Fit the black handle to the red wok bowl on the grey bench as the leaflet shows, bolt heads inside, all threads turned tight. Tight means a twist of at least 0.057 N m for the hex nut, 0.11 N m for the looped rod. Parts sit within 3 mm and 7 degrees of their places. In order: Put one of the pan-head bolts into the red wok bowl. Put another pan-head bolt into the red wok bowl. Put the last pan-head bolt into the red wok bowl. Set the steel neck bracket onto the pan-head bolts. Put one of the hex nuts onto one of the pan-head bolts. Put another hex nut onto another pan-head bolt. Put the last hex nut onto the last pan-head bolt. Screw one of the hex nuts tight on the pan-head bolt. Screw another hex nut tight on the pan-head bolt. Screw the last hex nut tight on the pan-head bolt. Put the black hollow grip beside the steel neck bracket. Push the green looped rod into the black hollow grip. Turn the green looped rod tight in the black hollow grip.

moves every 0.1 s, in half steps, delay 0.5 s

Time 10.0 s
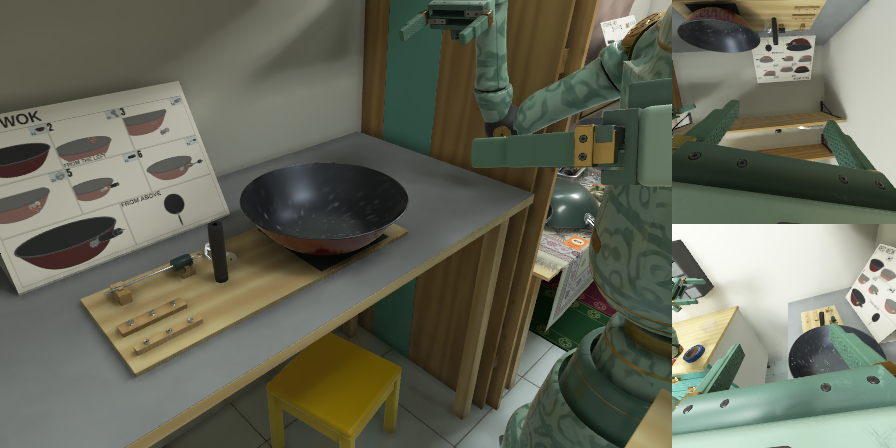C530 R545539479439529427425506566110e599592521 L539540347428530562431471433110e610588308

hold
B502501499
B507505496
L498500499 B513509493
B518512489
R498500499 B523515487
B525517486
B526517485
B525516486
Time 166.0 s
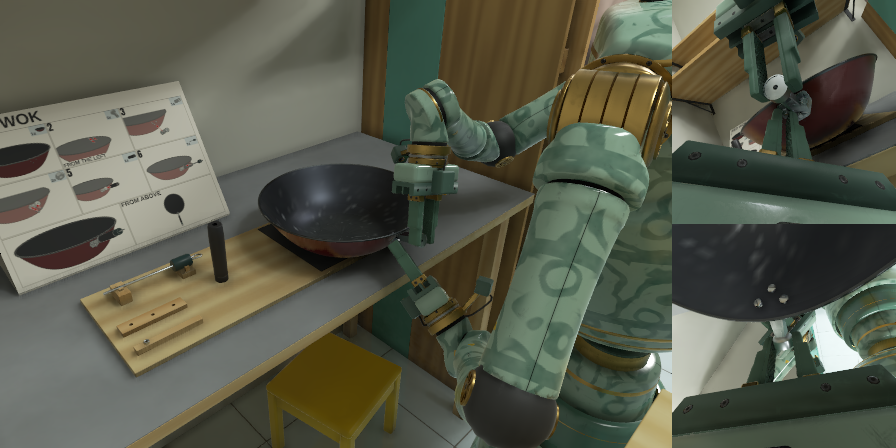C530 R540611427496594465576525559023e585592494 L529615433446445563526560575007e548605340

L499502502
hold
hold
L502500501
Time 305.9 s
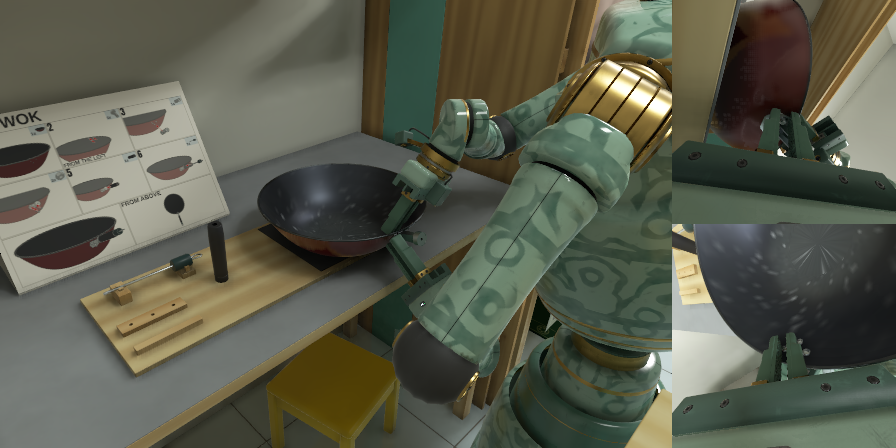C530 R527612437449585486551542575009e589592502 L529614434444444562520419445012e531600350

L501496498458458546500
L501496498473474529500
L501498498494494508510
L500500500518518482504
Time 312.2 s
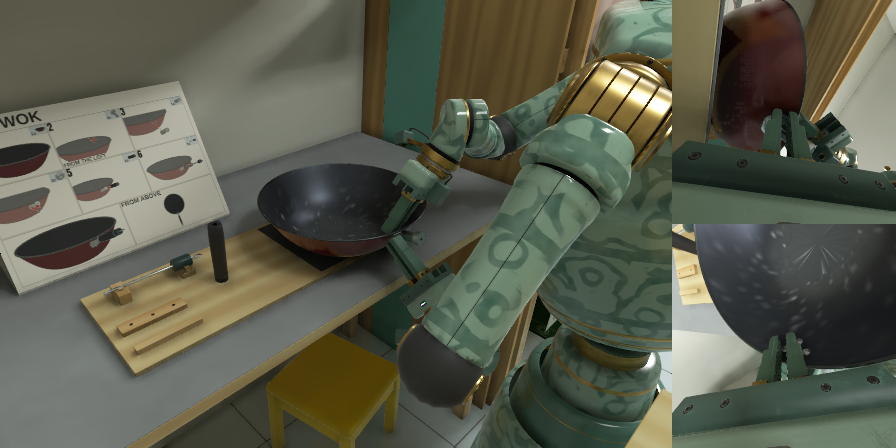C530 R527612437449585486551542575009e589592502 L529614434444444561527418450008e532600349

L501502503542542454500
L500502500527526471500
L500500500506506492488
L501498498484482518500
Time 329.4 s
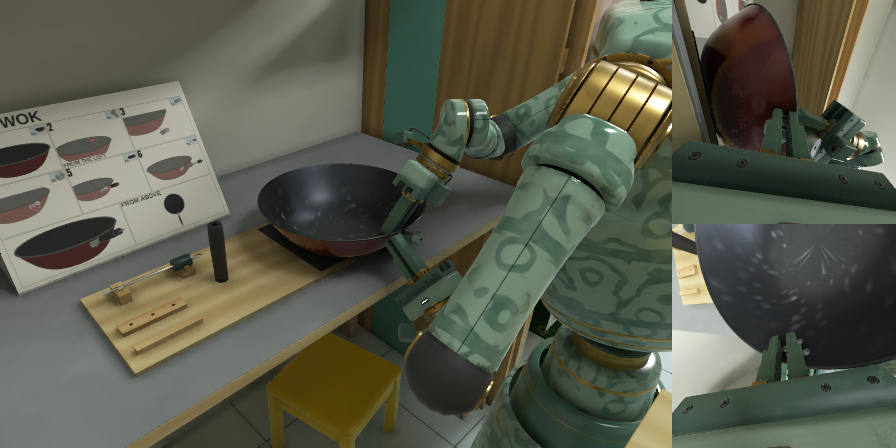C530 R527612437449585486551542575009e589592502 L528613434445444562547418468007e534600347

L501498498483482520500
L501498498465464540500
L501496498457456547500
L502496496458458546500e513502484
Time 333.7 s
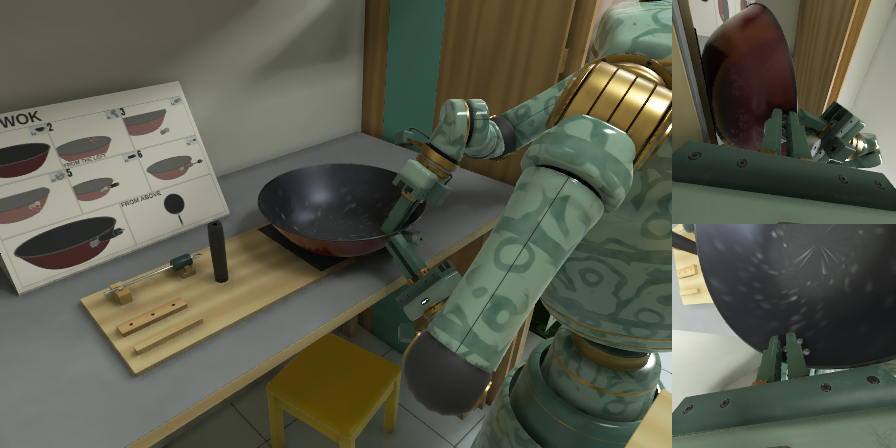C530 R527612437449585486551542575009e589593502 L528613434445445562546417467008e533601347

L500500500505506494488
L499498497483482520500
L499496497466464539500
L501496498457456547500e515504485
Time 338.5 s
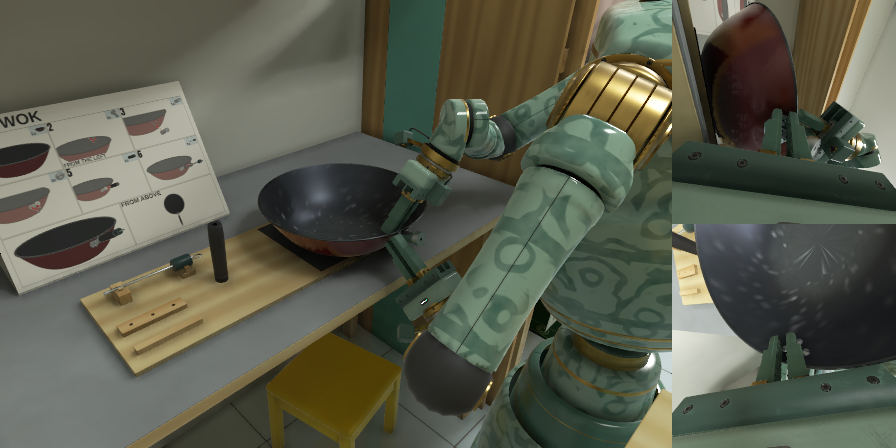C530 R527612437449585486551542575009e589592502 L528613434445444562547418468008e533601347

L500500500506506492488
L501498498484482518500
L501496498465464540500
L502496496457456547500
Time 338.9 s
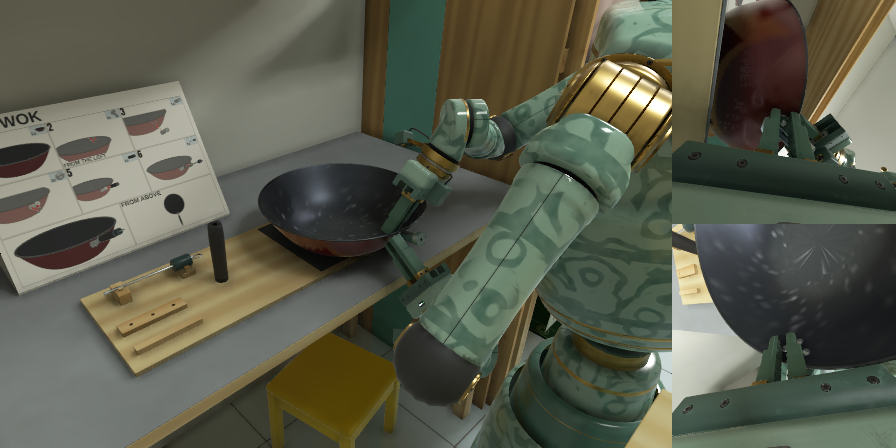C530 R527612437449585486551542575009e589592502 L528614434445444562519419444012e530600350

L502496496460458547500e515504485
L501498498475474530500
L501500498490490511510
L500500500497498501505
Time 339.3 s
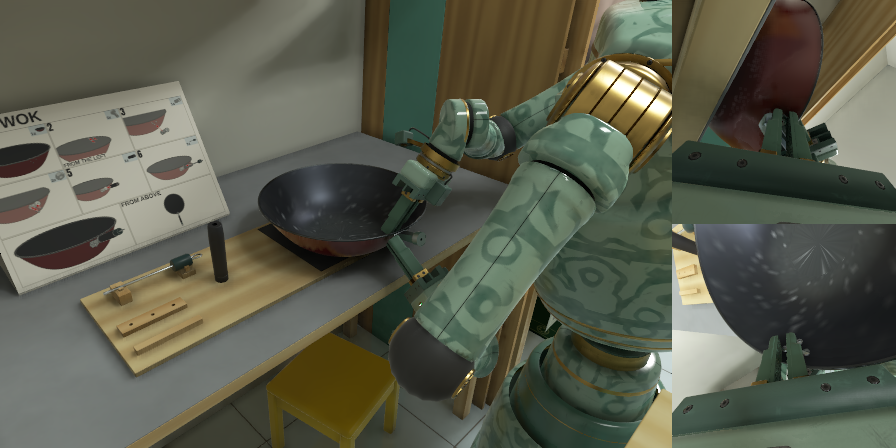C530 R527612437449585486551542575009e589592502 L528614434445445562509422439007e530600350

hold
hold
hold
hold
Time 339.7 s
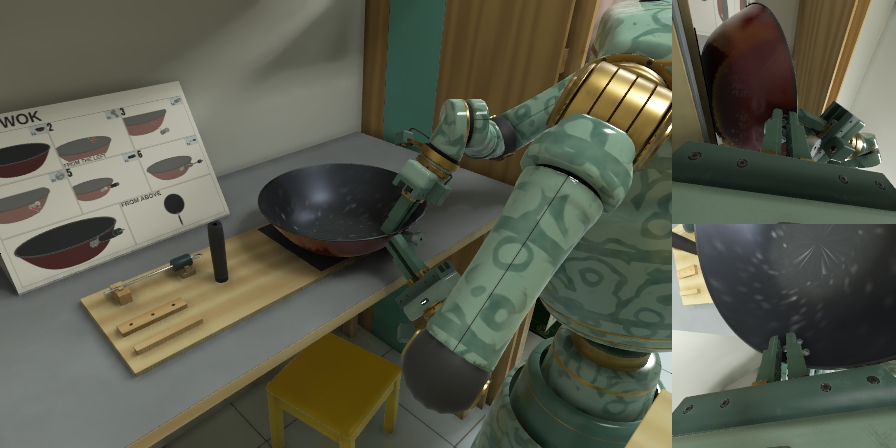C530 R527612437449585486551542575009e589593502 L528613434445444562547418468007e533600347

L500500500519518481500
L499500502538538459500
L501500503544546451500
L501502503540542453500
L501502503524524472500
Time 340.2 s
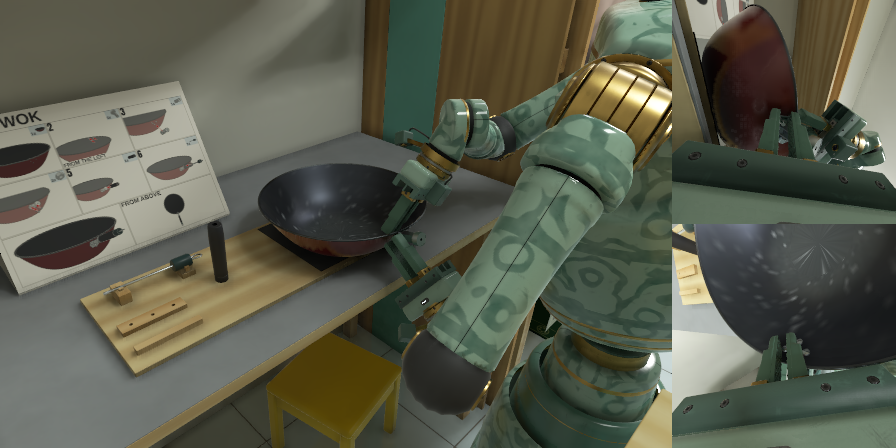C530 R527612437449585486551542575009e589592502 L528613434445445562548418470012e533600347

L500500500505506494488
L501498498484482518500e502500496
L501496498466464539500
L501496498459456548500
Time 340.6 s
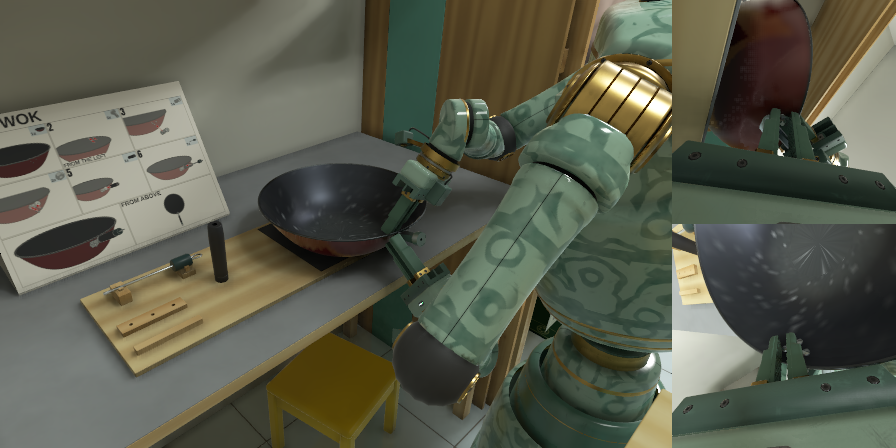C530 R527612437449585486551542575009e589592502 L528614434445444563513421441012e531600349

L502496496460458547500
L501498498473474529500
L501498498494494508510
L500500500516518482504
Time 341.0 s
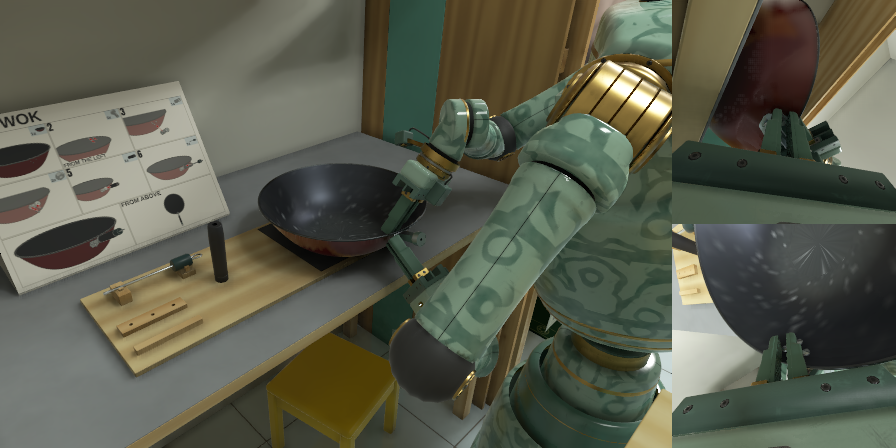C530 R527612437449585486551542575009e589592502 L528614434445445562509421439008e530600351

L499502502534536461500
L501502503544544451500
L501502503541542452500e479496523
L499500502525526470500
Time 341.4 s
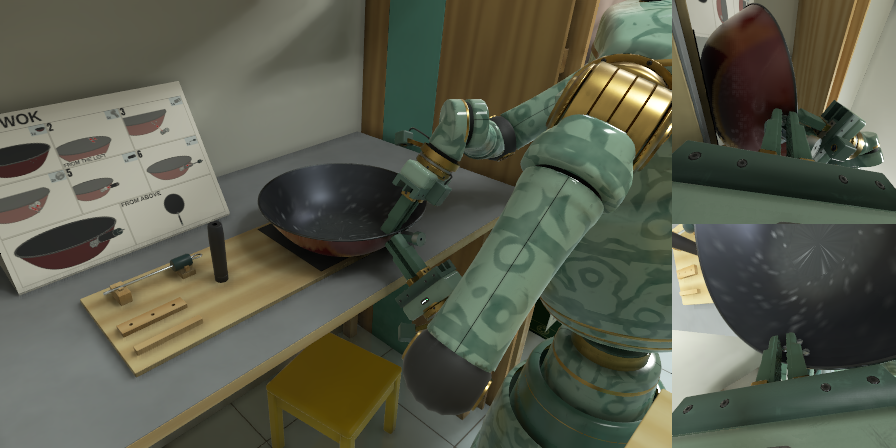C530 R527612437449585486551542575009e589593502 L528613434445444562548418469008e533601347

L500500500505506494488
L501498498483482520500
L501496498465464540500
L502496496459456548500
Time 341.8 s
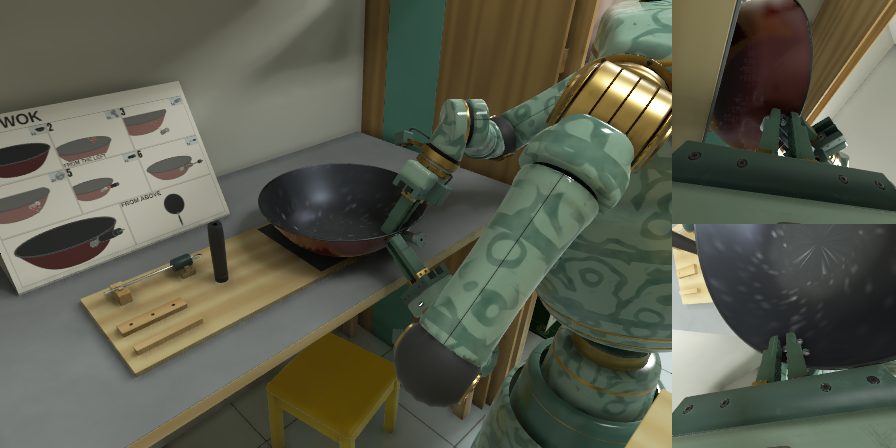C530 R527612437449585486551542575009e588593502 L528614434445444562512421440012e531600349

L502496496460458547500
L501498498473474529500
L501500498494494508510
L500502500516516482505
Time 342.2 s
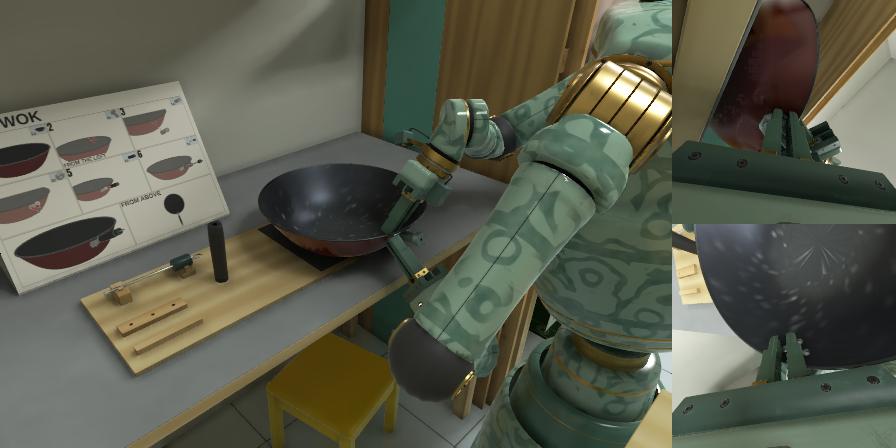C530 R527612437449585486551542575009e588593502 L528614434445445563515420442007e529599351

L500502500534534461500e484496518
L501500503543542453500
L500502504542542454500
L501502503527526471500
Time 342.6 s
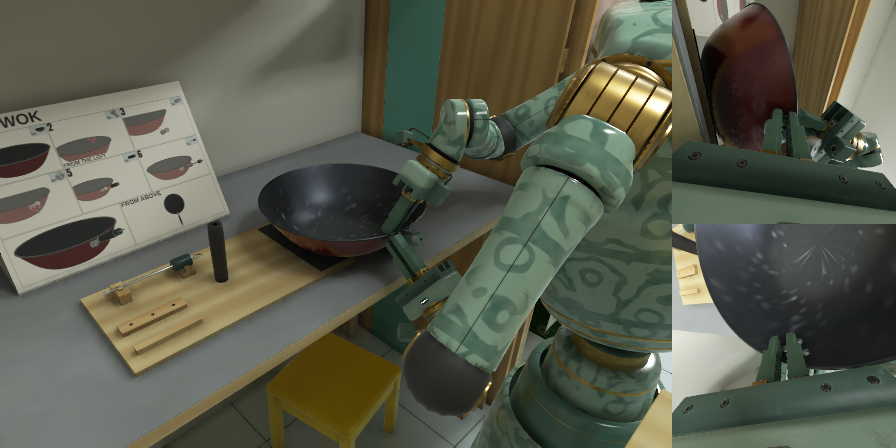C530 R527612437449585486551542575009e588593502 L528613434445445563547418468007e533600347

L500500500505506494488
L501498498483482520500
L501496498466464539500
L502496496457456547500
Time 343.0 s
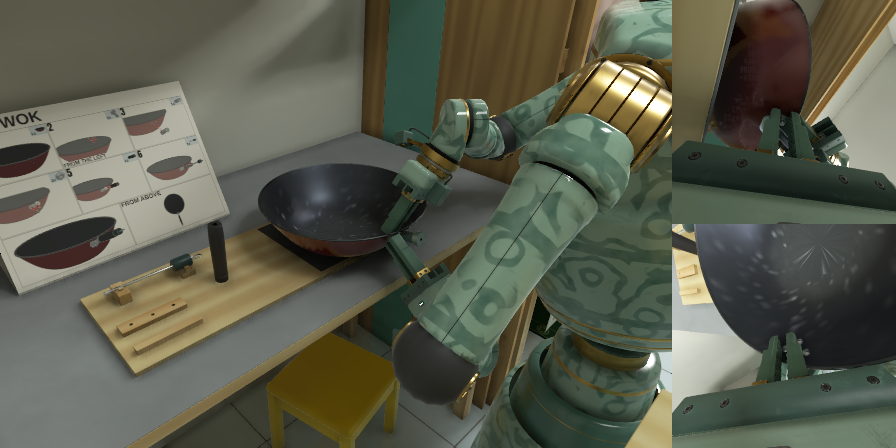C530 R527612437449585486551542575009e589592502 L528614434445444562513421441012e530600350

L502496496458458546500e513502484
L501498498473474529500
L501498498494494508510
L500500500516516482504
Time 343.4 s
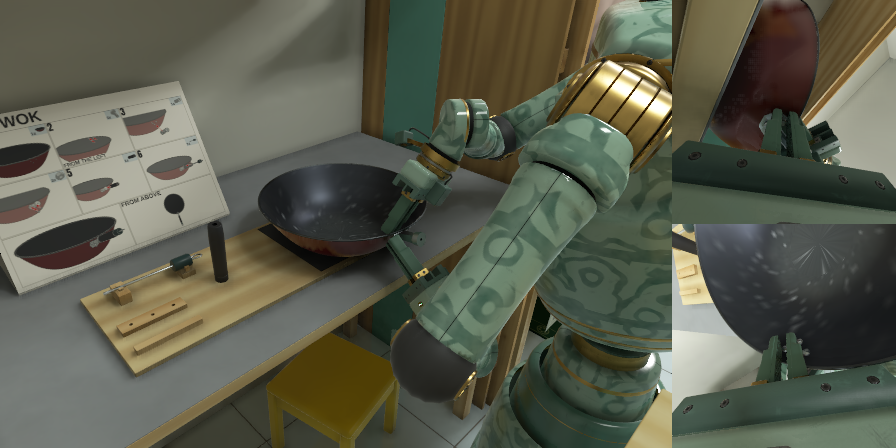C530 R527612437449585486551542575009e589592502 L528614434445444562515420442008e530600350

L501502503536534462500
L501502503543544453500
L501502503540542453500
L499500502525526470500
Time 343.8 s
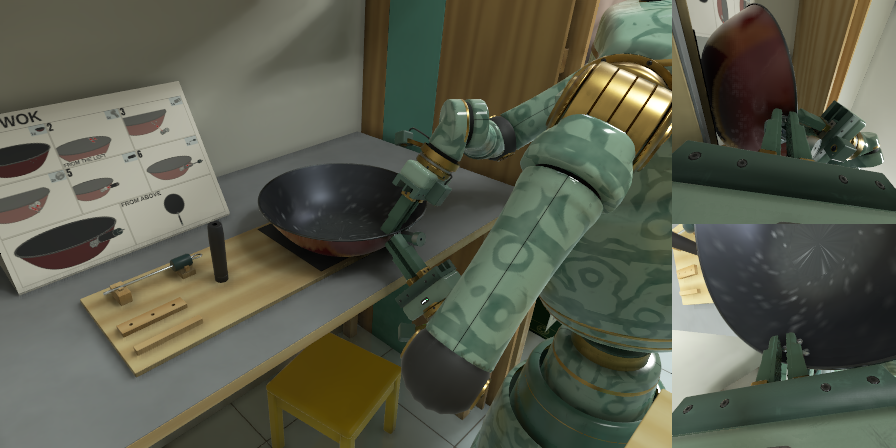C530 R527612437449585486551542575009e589593502 L528613434445445562547418469008e533600347

L500500500506506492488
L501498498484482518500
L501496498465464540500e513502489
L502496496458456550500
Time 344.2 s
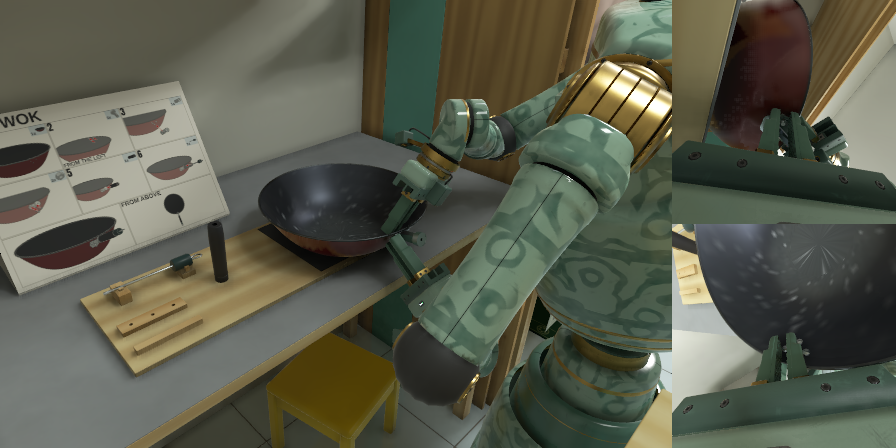C530 R527612437449585486551542575009e588593502 L528614434445445563513421441012e531600350

L504496497460458547500
L503498499473474529500
L501500498490492511510
L501500498499498502505
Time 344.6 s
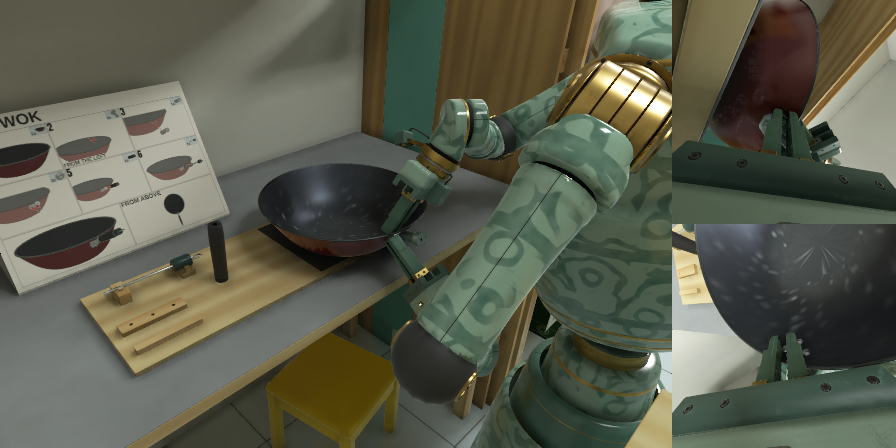C530 R527612437449585486551542575009e589593502 L528614434445445562509422439007e530600350

hold
L502498501500500500500
hold
hold
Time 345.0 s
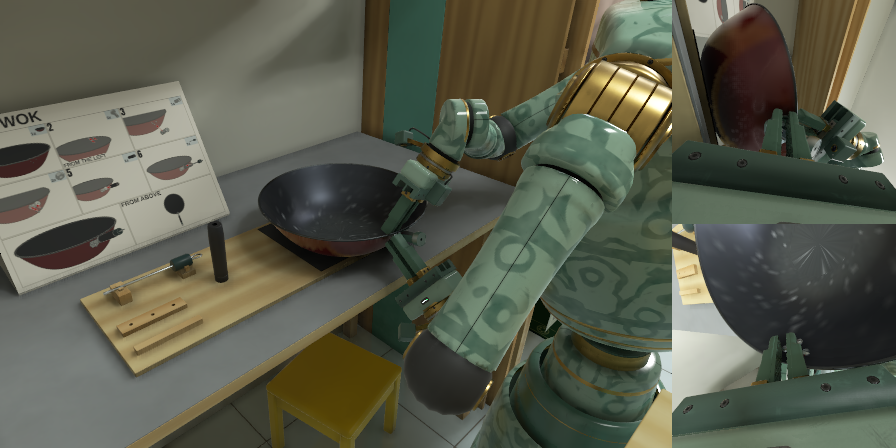C530 R527612437449585486551542575009e589592502 L528613434445445562548418469007e533600347

hold
L498502499520520479500
L498504499539540455500
L499504502546548447500e474494523
L499502502545546449500
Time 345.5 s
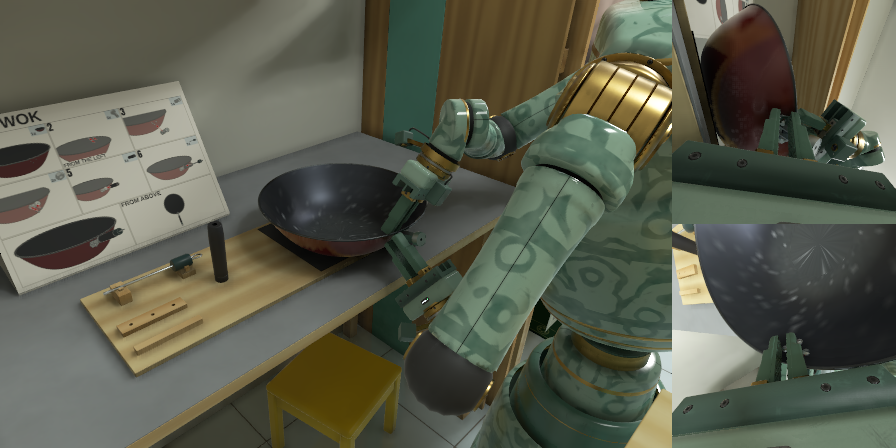C530 R527612437449585486551542575009e589592502 L528613434445445562548418469012e533600347

L499500502527528469500
L499500502510510489488
L502500501
hold
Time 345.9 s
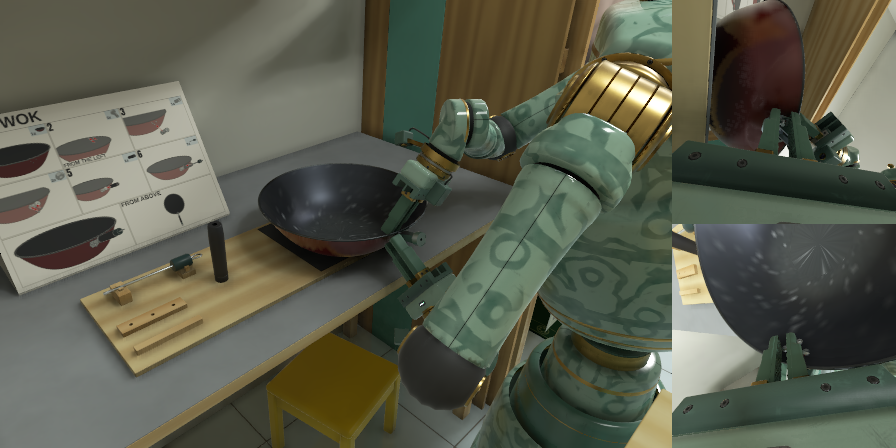C530 R527612437449585486551542575009e589592502 L528614434445445562529417452012e532600348

hold
L501498498495496504500
L501496498476476528500
L502494496454454553500
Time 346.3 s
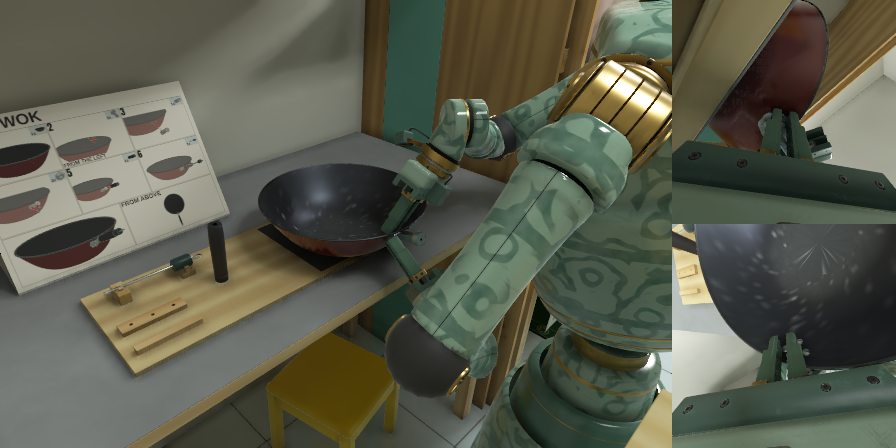C530 R527612437449585486551542575009e589592502 L528614434445445563497427432009e529599352

L502494496446442564500
L504494497448444561500
L504496497467466537500e512502490
L503498499488488514500
hold
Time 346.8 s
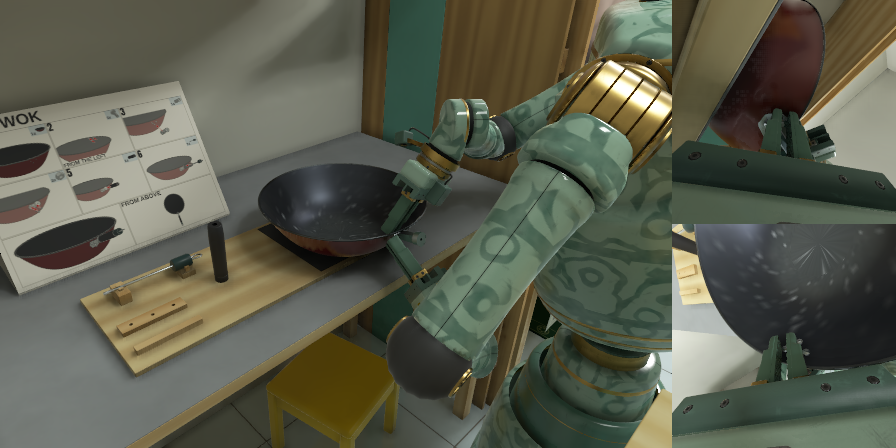C530 R527612437449585486551542575009e589592502 L528614434445445563508422438008e529599350

hold
L500500500506508492500
L500500500512512486510
L500500500509508491505
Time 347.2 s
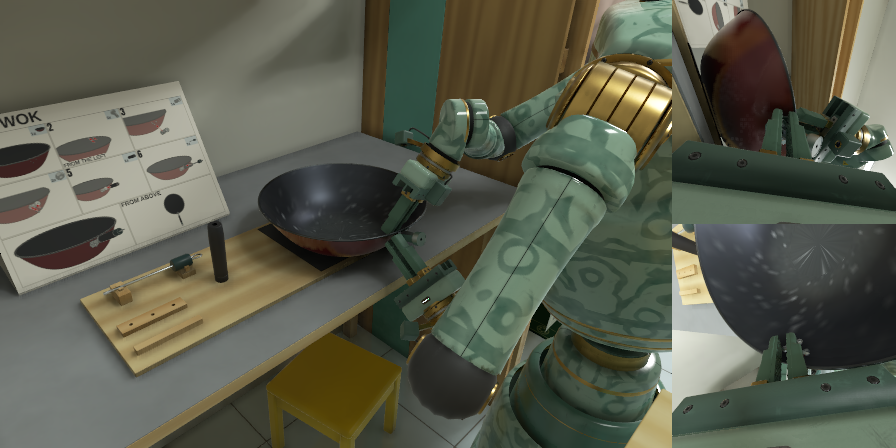C530 R527612437449585486551542575009e589592502 L528613434445445562556420478007e534600346

L503500499504504497500
hold
L500498500
hold
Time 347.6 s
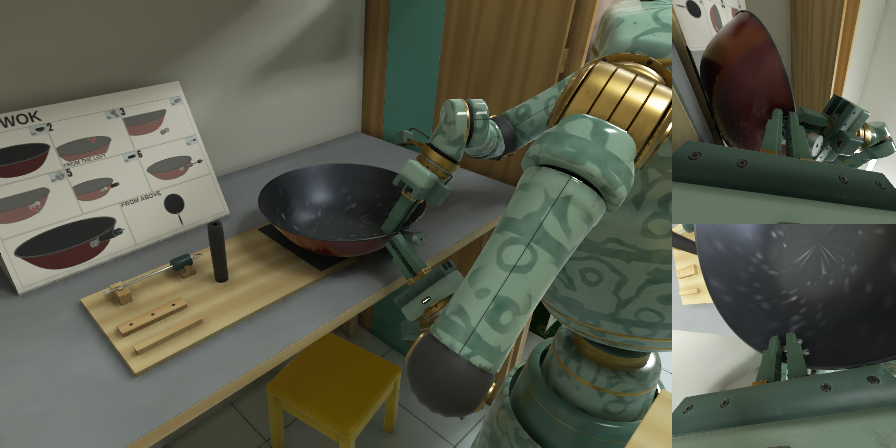C530 R527612437449585486551542575009e589592502 L528613434445444562555420477007e534600347

L500500500
hold
hold
hold
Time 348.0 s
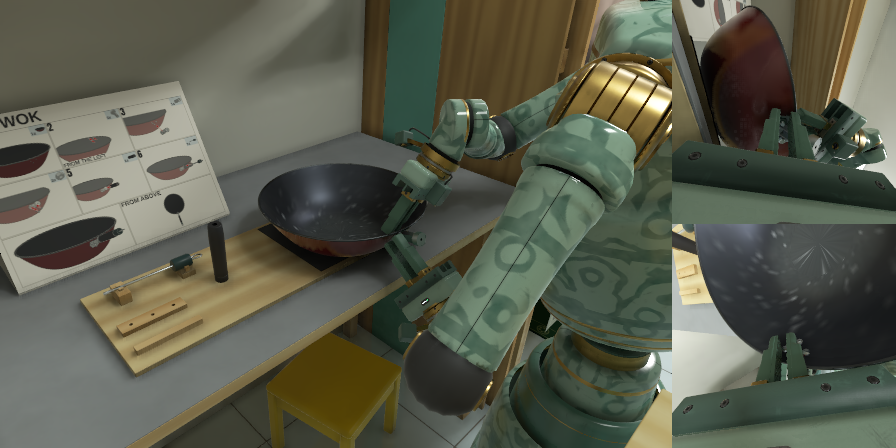C530 R527612437449585486551542575009e589592502 L528613434445444562550418471012e533600347

L502500501519520476500
L501502503541542452500
L498502504550550443500
L498502504548548448500
L501502503530530468500
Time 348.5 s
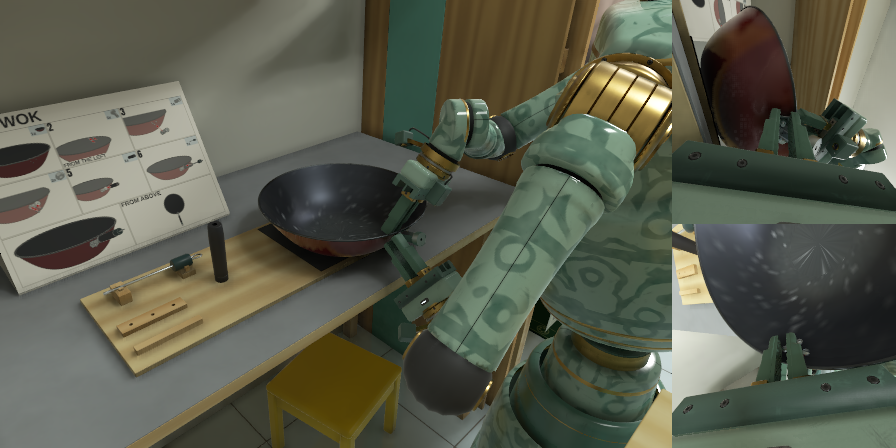C530 R527612437449585486551542575009e589592502 L528613434445444562550418471012e533600347

L502500501511510488488
hold
hold
L500498500499500502500
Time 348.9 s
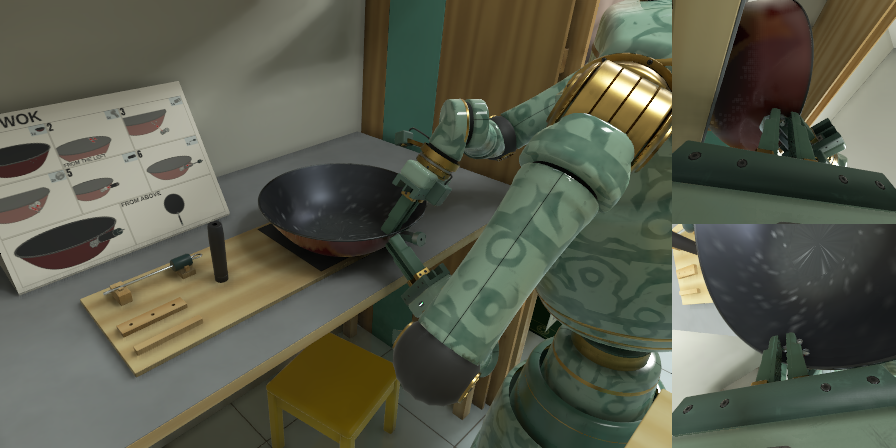C530 R527612437449585486551542575009e589592502 L528614434445445562510421439012e531600349

L500498500495496506500
L501496498476476528500e504500493
L502494496455454551500
L502494496444444563500
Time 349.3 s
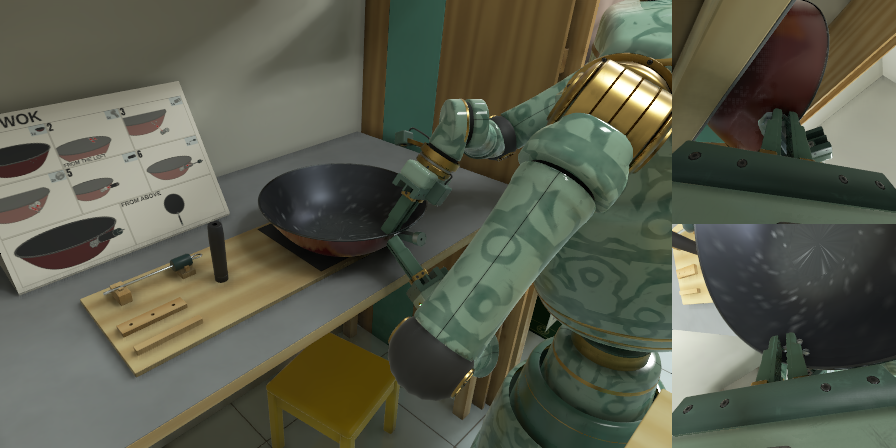C530 R527612437449585486551542575009e589592502 L528614434445445562497427432008e529599351

L502494496447444562500
L502496496468464540500
L503498499488488514500
hold
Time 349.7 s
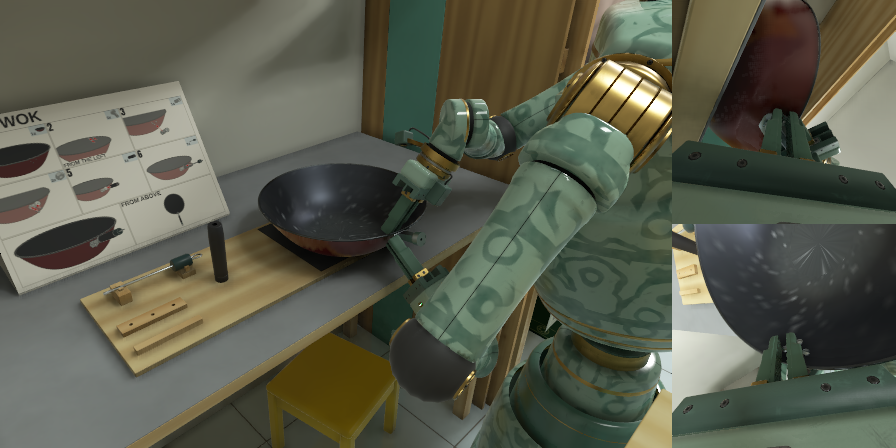C530 R527612437449585486551542575009e589592502 L528614434445445563515420442008e530599350

hold
L500500500508506493500
L500500500514512487510
L500500500510510489504
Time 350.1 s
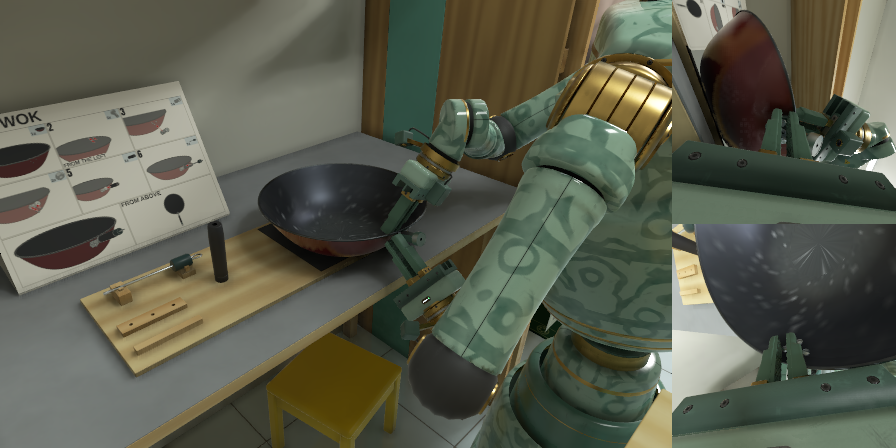C530 R527612437449585486551542575009e589592502 L528613434445445562557420479008e534601346

hold
hold
hold
hold
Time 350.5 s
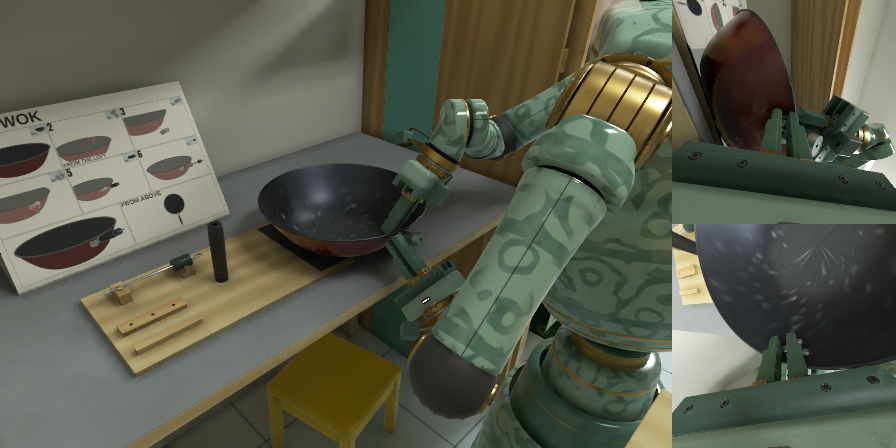C530 R527612437449585486551542575009e589592502 L528613434445444562554419475008e534601346

hold
L500500500519522476500e485496510
L499502502540542453500
L499504502549550445500
L501502503548548448500
L501500503528530467500
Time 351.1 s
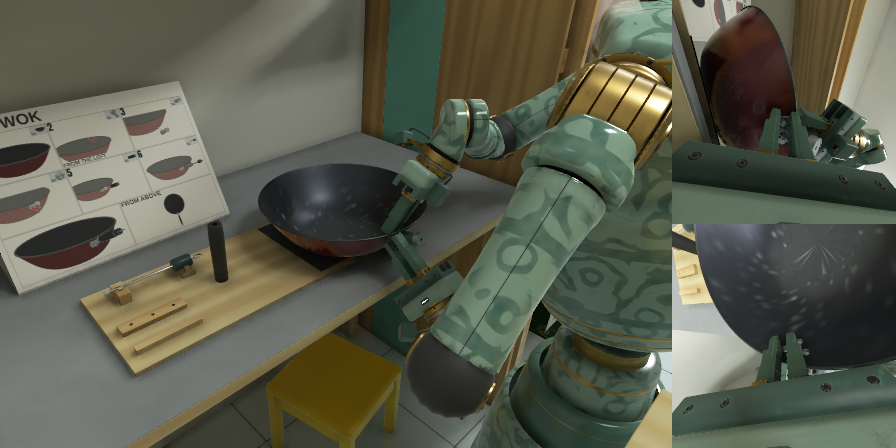C530 R527612437449585486551542575009e589592502 L528613434445444562550418471012e534601347

L501500503509510487488
L500500500
hold
hold
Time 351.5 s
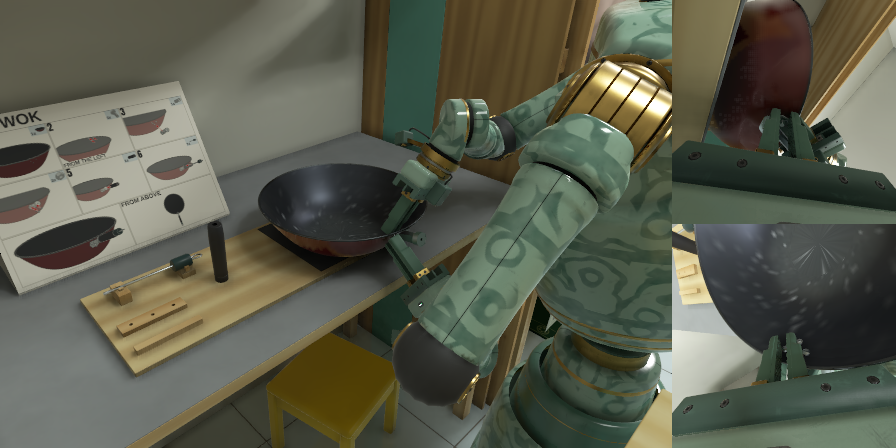C530 R527612437449585486551542575009e588592502 L528614434445444562510421439012e531600349

L501498498496496507500
L501496498476476528500e505502494
L502494496455452551500
L502494496446442564500
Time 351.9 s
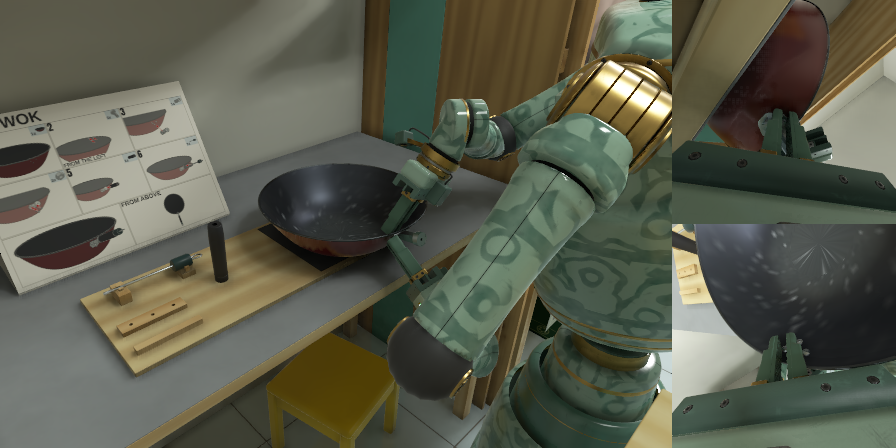C530 R527612437449585486551542575009e588592502 L528614434445445563496427432007e529599351

L504494497447446562500
L504496497466466539500
L502498496488486514500
hold
hold
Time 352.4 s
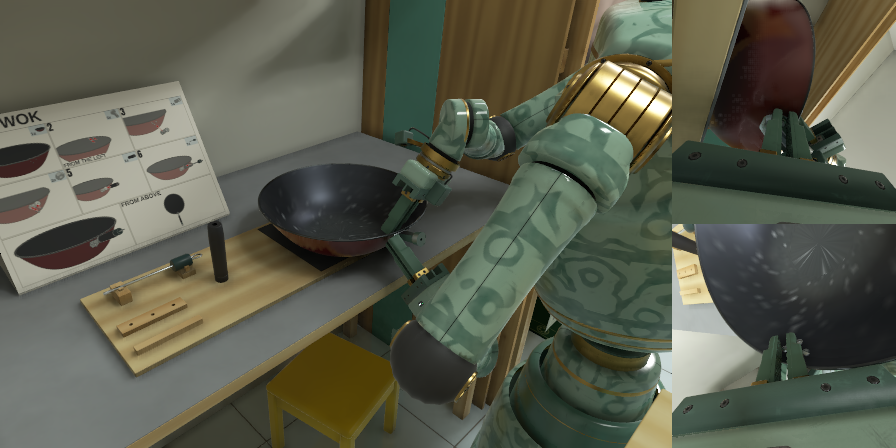C530 R527612437449585486551543575009e588593502 L528614434445445563522418448007e531600349

L501500498506506492500
L501500498512512486510
L501500498510510489505
hold
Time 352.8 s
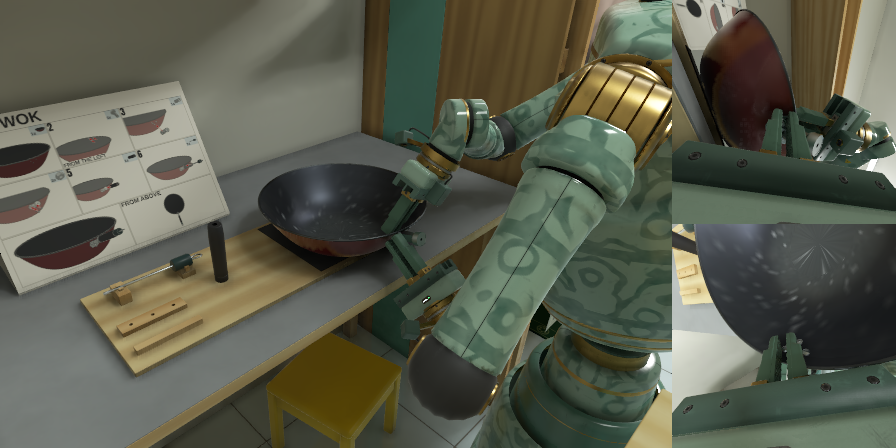C530 R527612437449585486551543575009e588593502 L528613434445445563557420479007e534601346

hold
hold
hold
L499500502521522477500e485496515
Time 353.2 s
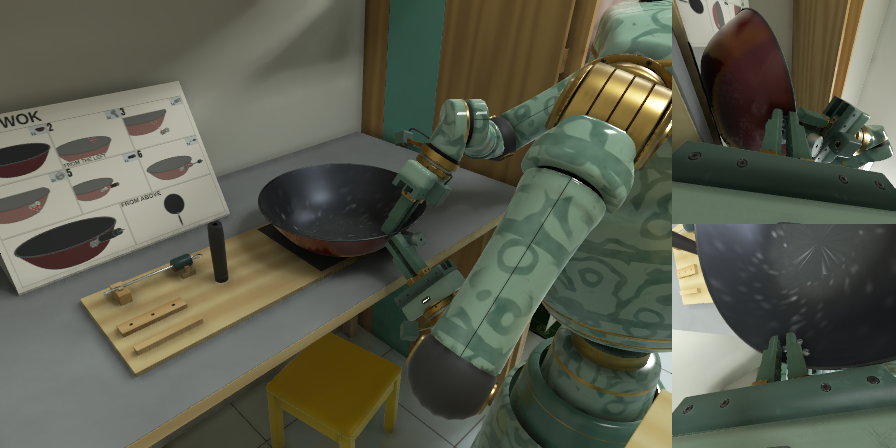C530 R527612437449585486551543575009e588593502 L528613434445445562552418474014e534601346

L498502504542542454500
L497504505550550443500
L500504504547548445500
L501502503528530467500
L500500500510510489488
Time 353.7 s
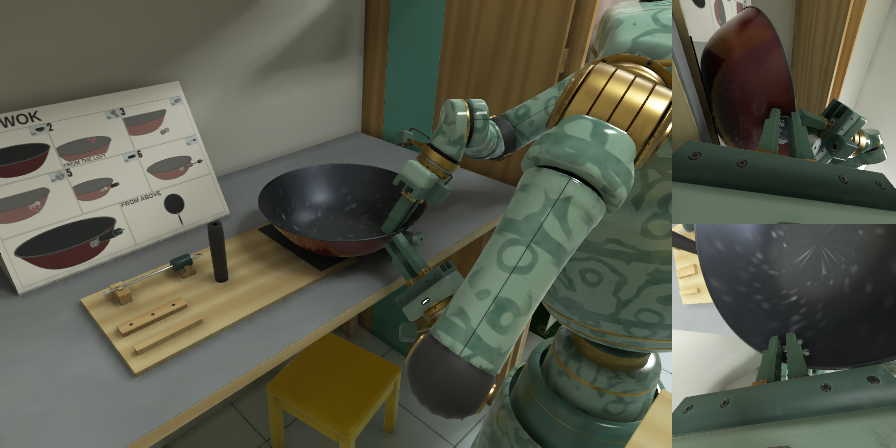C530 R527612437449585486551542575009e588593502 L528613433445445562550418472012e534601346

hold
L500498500500500500500
hold
L500498500495496504500
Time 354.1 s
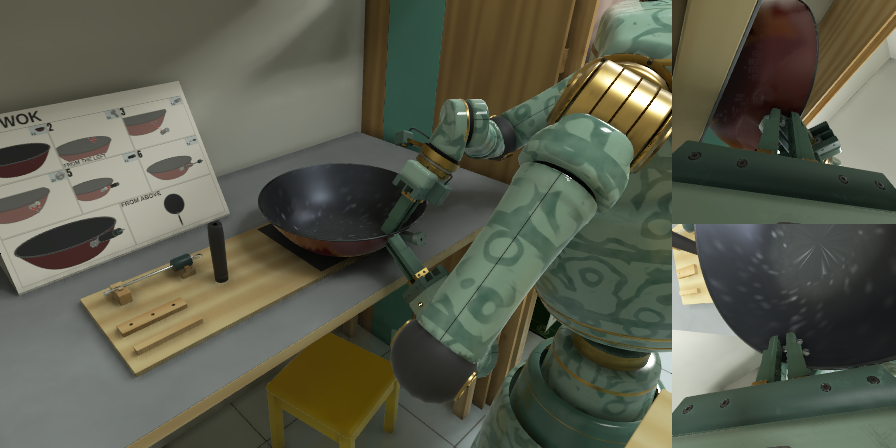C530 R527612437449585486551542575009e589592502 L528614434445445562504424436012e530599351

L501496498476474528500
L502494496454452553500e516504483
L502494496444444563500
L504494497448446561500
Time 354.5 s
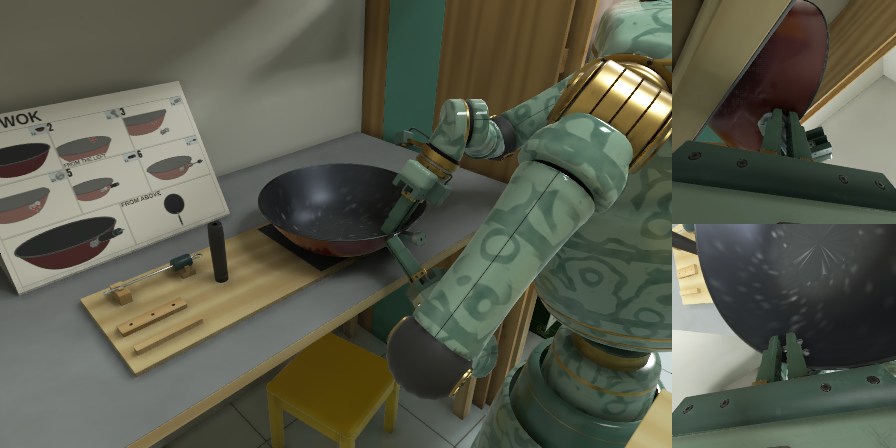C530 R527612437449585486551542575009e589592502 L528614434445445562497427432008e529599351

L504496497468466540500
L503498499
hold
hold
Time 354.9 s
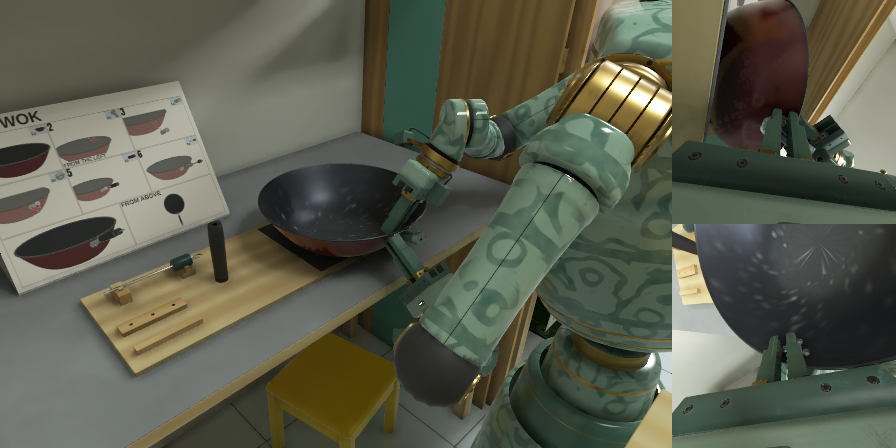C530 R527612437449585486551542575009e589592502 L528613434445445563531417454008e531600349

L500500500505504494500
L500500500505506494500
hold
hold
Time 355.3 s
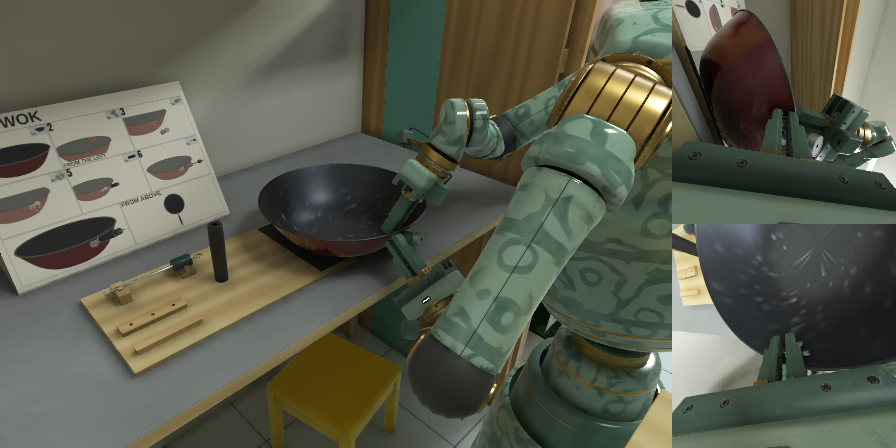C530 R527612437449585487551542575003e589592502 L528613434445444562557420479007e534600346

R500500500500500500500 L500500500500500500500
hold
hold
hold
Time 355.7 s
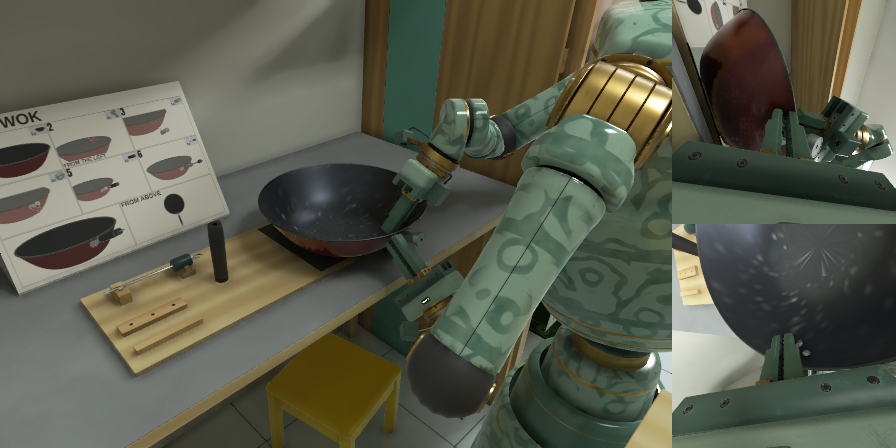C530 R527612437449585487551542575003e588592502 L528613434445444562554420476007e534601346

hold
R500498500500500500511 L500500500503504495500
L500500500507508490510
L500500500506506492505
hold
R502498501
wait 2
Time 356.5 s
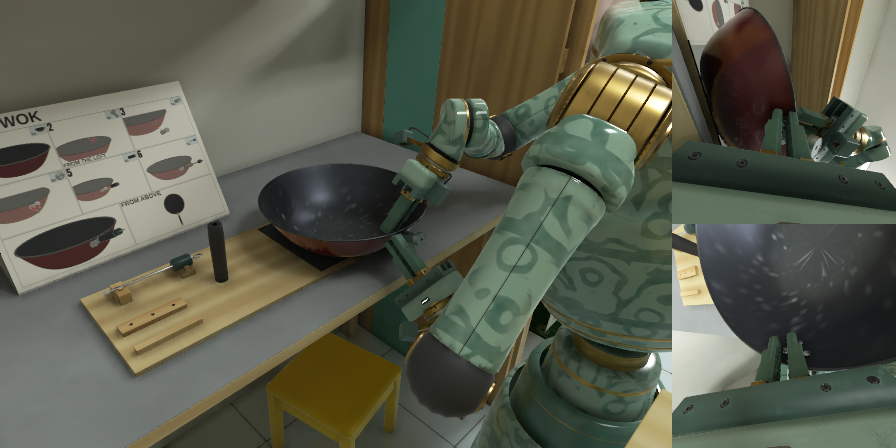C530 R527612437449585487551542575014e588592502 L528613434445445562552419473008e534600346

R500498500
hold
hold
L500500500505504496500
L500500500507508490500
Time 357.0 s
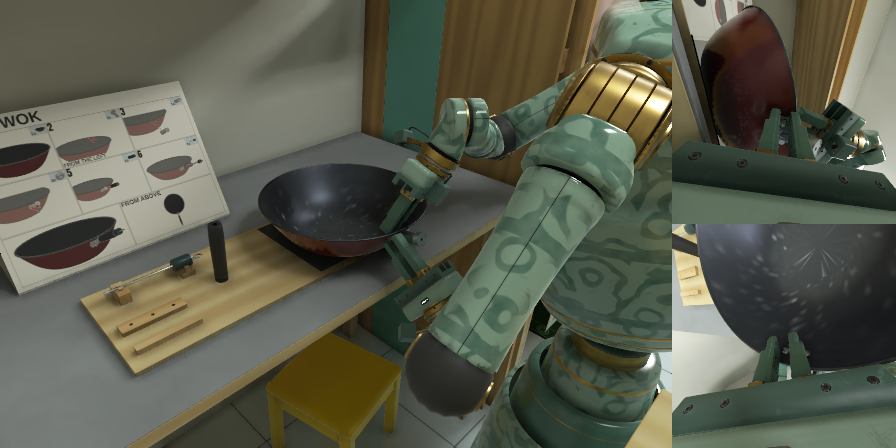C530 R527612437449585487551542575014e588592502 L528613434445445562549418471012e534600347

L500498500505506494500
L500498500501502498488
hold
L502500501500500500500
hold
L502498501499500502500
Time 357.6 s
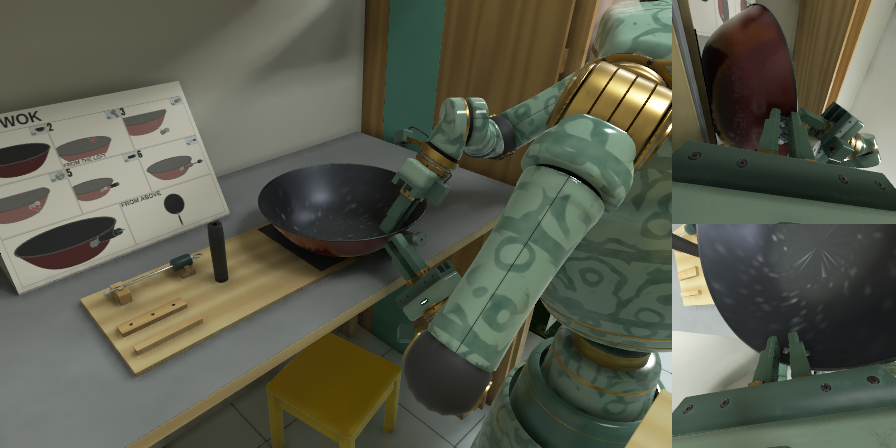C530 R527612437449585487551542575014e588592502 L528613434445445562545417466012e533600347

L503498499489490512500
L501496498482482522500
L501496498487486516500
hold
L502500501499498502500
